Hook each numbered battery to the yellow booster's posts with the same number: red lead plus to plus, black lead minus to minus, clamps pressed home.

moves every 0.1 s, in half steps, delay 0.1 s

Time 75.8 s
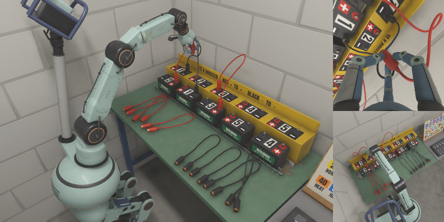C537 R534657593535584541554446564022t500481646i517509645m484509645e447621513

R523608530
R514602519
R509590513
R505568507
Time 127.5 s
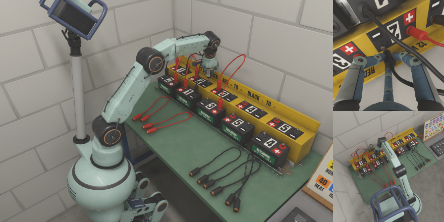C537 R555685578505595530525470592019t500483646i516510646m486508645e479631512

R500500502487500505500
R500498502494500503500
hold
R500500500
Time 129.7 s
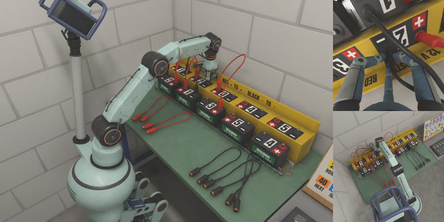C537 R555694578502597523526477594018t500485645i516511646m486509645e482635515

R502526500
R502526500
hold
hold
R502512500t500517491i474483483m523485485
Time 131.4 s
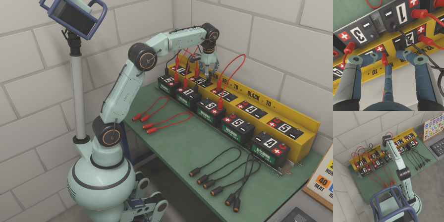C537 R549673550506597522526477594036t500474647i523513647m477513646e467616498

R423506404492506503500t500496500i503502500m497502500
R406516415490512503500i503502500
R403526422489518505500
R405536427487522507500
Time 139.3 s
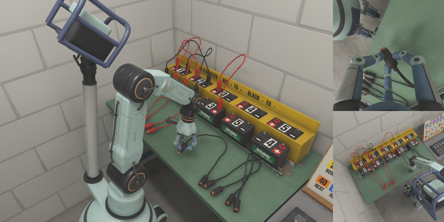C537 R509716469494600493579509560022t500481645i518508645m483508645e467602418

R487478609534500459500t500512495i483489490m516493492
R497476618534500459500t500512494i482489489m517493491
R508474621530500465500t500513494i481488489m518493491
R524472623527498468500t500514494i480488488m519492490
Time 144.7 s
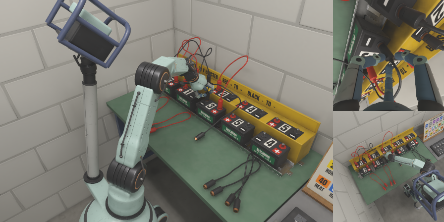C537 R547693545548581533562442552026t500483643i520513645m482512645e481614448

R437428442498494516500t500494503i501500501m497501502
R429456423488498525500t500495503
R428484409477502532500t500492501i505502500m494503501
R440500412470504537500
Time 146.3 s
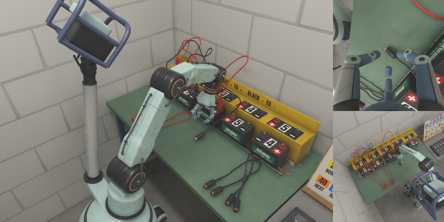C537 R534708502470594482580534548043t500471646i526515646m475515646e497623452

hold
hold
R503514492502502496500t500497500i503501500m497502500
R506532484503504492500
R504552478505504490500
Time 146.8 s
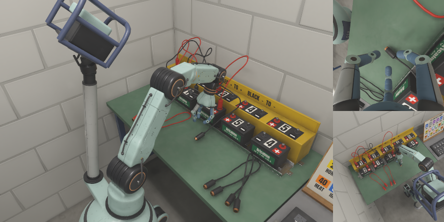C537 R535711501472595484582532548046t500469646i527515646m473516646e496622451

R502568476505506490500
R500564480505504492500
R497554486502502496500
R493544491
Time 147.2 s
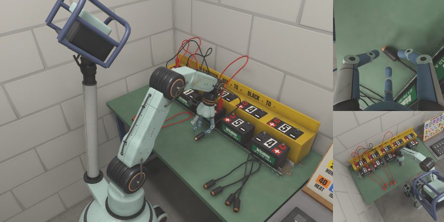C537 R535724497477596487585526546049t500468646i528516646m472517647e497622450

R492534495
R492528497
R492526497
R496516498
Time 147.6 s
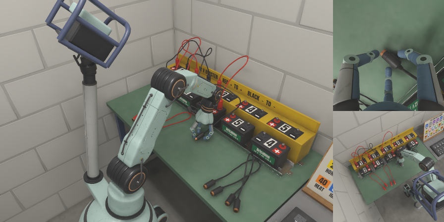C537 R533732496477597487585526546049t500468646i528516646m472517647e498623451

hold
hold
Rt500505500i496498500m504497500
hold
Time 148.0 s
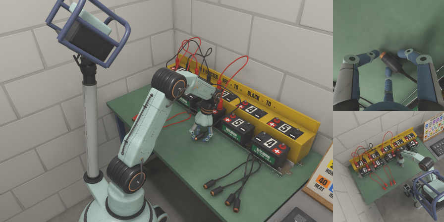C537 R533733495477597487585526546045t500470646i527515646m473515646e498623451

Rt500505500i496498500
Rt500505500i496498500m504498500
Rt500505500i496498500m504498500
Rt500505500i496498500m504498500
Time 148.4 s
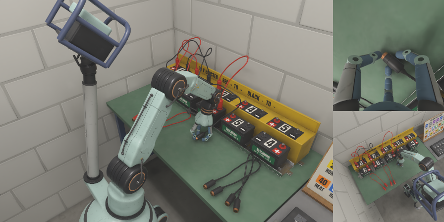C537 R533733495477597487585526546035t500476646i523513646m477513646e498623451

Rt500505500i496498500m504498500
Rt500505500i496498500m504498500
Rt500505500i496498500m504498500
Rt500499500i499499500m504498500
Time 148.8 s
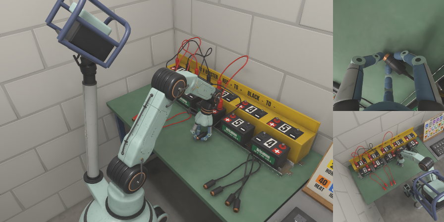C537 R533733495477597487585526546027t500481647i520512647m481511647e498623451

Rt500502499i497498499m503498499
Rt500508497i491494496m509495496
Rt500513494i485492492m513492492
Rt500510496i488493494m510494494
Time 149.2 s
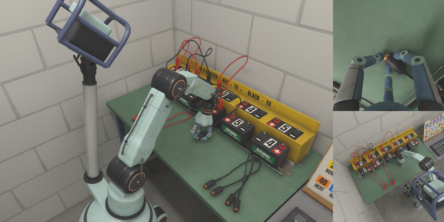C537 R533733495477597487585526546023t500482646i519510646m483510646e498623451

Rt500508496m510494495
Rt500507497i489494495m510495496
hold
hold
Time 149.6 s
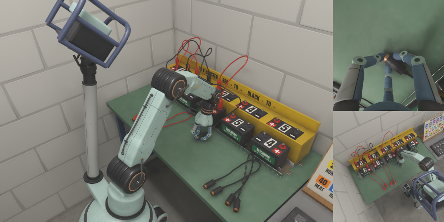C537 R533733495477597487585526546023t500483646i518510646m483509646e498623451

R492486495500498500500
R481474486500494500500
R461480468500488500500
R446496457500484500500
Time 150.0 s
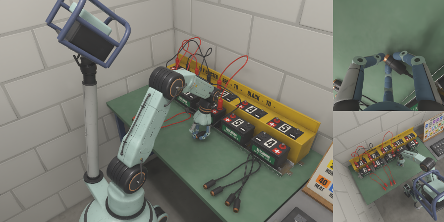C537 R528729492478597486583526550023t500483646i518510646m483509646e494619448

R457514466500488500500t500508497i488494495m512495495
R477526484500494500500t500506497i490495496m509496496
R492520495t500502499i497498499m503499499
Rt500499500i501500500m499500500
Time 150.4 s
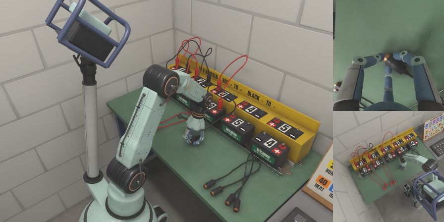C537 R522733487479597485579526555023t500482646i519510646m483510646e491617446

Rt500497500i503502500m497501500
Rt500495500i504502500m496502500
Rt500486500i510506500m490506500
Rt500489500i507504500m492505500
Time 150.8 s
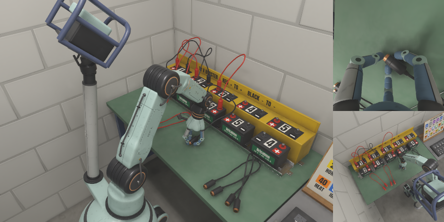C537 R522733487479597485579526555035t500475646i523513646m478512646e491617446

hold
Rt500498500i502502500
hold
R500498500
R500484500i501501501m500501501
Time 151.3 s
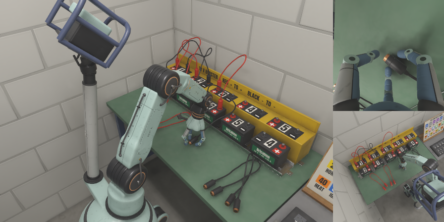C537 R522733487479597485579526555048t500468646i528516646m472515646e491617446

R500468500
R506452505495500506500
R513444509491500513500i499499500
R521456514486500519500
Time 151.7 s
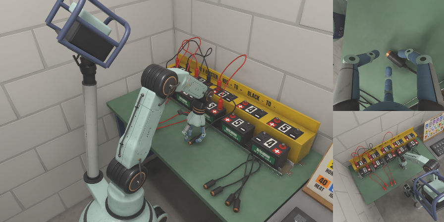C537 R523723488475595482578531554049t500468646i528516647m472516647e491616445

R525476516484500525500m501499499
R526488519481500526500t500503499i494497498m506496498
R526494519481500526500t500502501i498499500m502499500
R523498516486500521500t500504499i494497498m505497498
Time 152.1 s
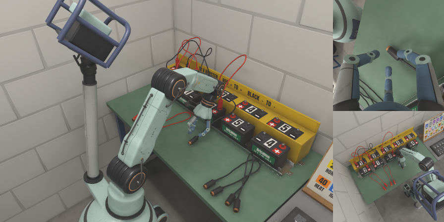C537 R528719491458586471571551549042t500470646i525514646m476514646e500627454

R517500512489500515500t500499501i501500501m499500501
R508502505493500509500t500500501m498501501
Rt500499501i502501501
Ri501501500
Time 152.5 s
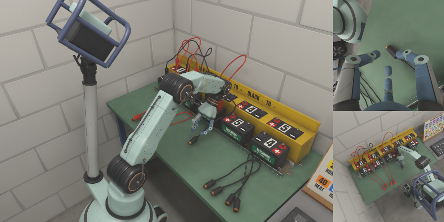C537 R530719493451581467567559546043t500470647i525514647m474515647e505633458

hold
hold
R496510500498496502500
R490524497498492504500
R486538495497492506500
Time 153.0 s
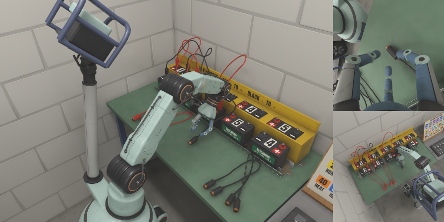C537 R529721492451580464564560547043t500470647i526515647m474515647e505634459

R487544493495494506500
R490540495
R494534497
R496528496
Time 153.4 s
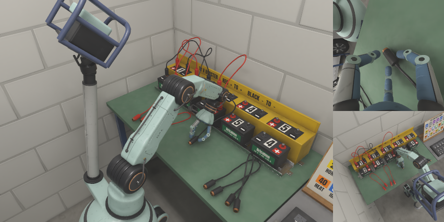C537 R527731491450578461562563547044t500470647i526515647m474515647e506637461

R496522498t500507500i495497500m505497500
R498514498t500513500i490494500m511494500
R500508500t500513500i490495500m511495500
R500506500t500507500i490495500m511495500
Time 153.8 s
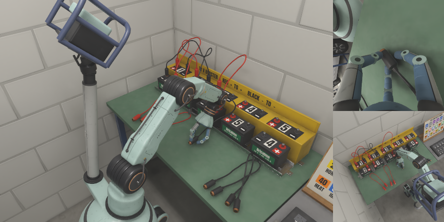C537 R527733491450578461562563547026t500479648i518510647m481510647e507638462

Rt500505497i496498497m505498497
R498508500t500507496i495498496m506497496
Rt500508496i494498496m507497495
Ri493497497
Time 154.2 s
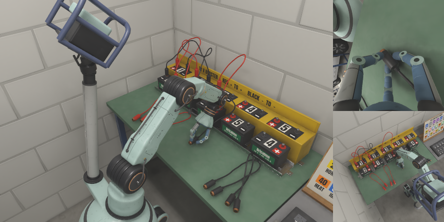C537 R527733491450577461561563547025t500479647i518509646m482509646e507638462

R500506500t500509496i493496496m509496495
Rt500510496i492496496m510495495
Ri491495496m510494495
Rt500511495i490495495m511494494
Rt500512495i489494495m512493494
R500502502502500498500t500513495i488494494m513493493
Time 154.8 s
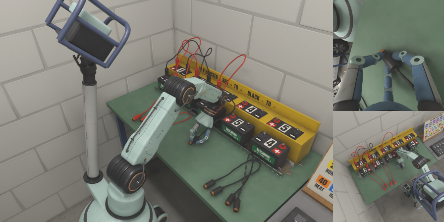C537 R527733491450577461561563547024t500479646i517509645m483509646e507639462

R504484502505500494500t500514494i487493493m514492492
R505460507509498489500t500514494i486493493m515492492
R492436519518494480500t500514494i485492492m516490492
R474422536525486470500t500515493i484491491m517490491
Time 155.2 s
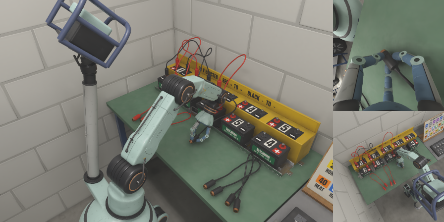C537 R527726493458584466565554553022t500481646i517509645m483509645e502631458

R455422552529478467500t500516493i483490490m518489490
R444430563531472467500t500516492i482489490m519488489
R448428555533470469500t500517492i481489489m520488488
R460420540537470471500t500517491i480488488m521487487
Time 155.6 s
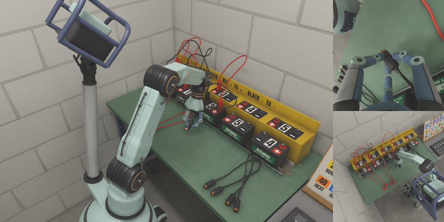C537 R518712504483596479564527572022t500481646i517509645m483509645e485615448

R473406526539472474500t500518490m522487486
R480394518541474476500t500519490i479487487m523486486
R487390513542476476500t500520490i478487486m524486485
R499390506544476478500t500520489i477487485m525485484
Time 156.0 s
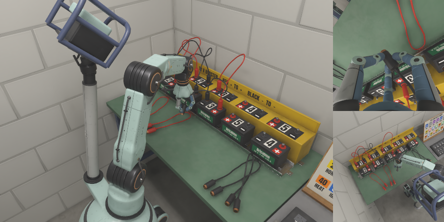C537 R513690511505600508549491587022t500482646i516509645m483509645e472605427

R531404489542476482500
R565422470538480486500
R592440459531484489500
R609458452525486490500
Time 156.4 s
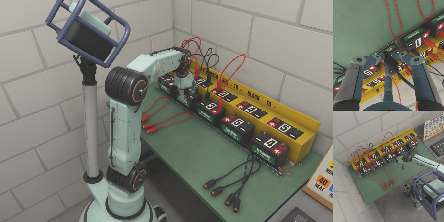C537 R523670508513591539531459586021t500482646i516509645m483509645e463601413

R621480455519490492500
R624498462513494495500
R627508470511494495500
R626512482508496497500
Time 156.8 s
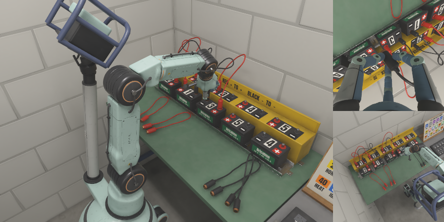C537 R553667498514584552522446581021t500482646i516509645m483509645e470603421

R615512517504498498500
R601512556
R578512592500500498500
R553508616
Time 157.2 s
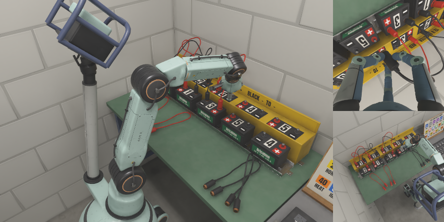C537 R573669505513583553521445581021t500482646i516509645m483509645e490612432

R538510626
R532520626
R524548605
R515574578t500521489i476487484m525486484
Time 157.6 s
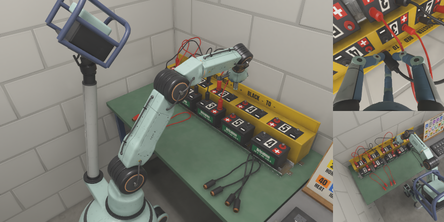C537 R583672530514584553521445581021t500482646i516509645m483509645e504626447

R506570547
R500552522
R497526508
R498508504
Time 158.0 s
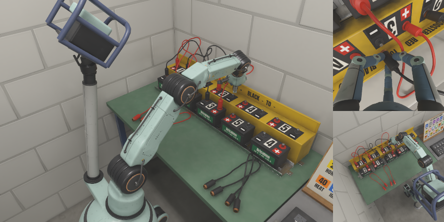C537 R584686539514583554521444580021t500482646i516509645m483509645e507630451

hold
hold
hold
hold
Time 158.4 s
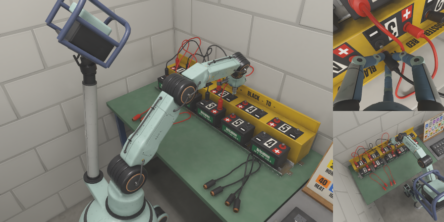C537 R584686539514583554521444580021t500482646i516509645m483509645e507630451

hold
R498502502506500499500
R496506502513500495500
R494512499515500495500
R494520499515500495500
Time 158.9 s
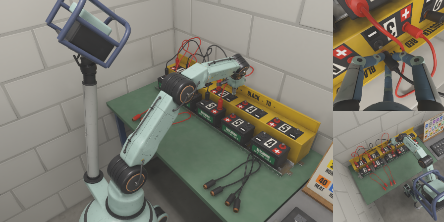C537 R584687539516579559519439577021t500482646i516509645m483509645e505627449

R498522500
R500520498504500498500
R500518500
R500514500
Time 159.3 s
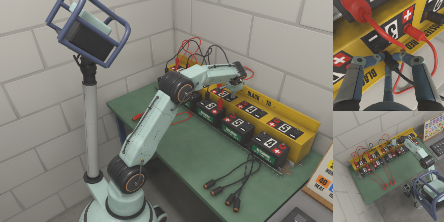C537 R583691539517575563518434573021t500482646i516509645m483509645e504626448

R500508500
hold
hold
hold
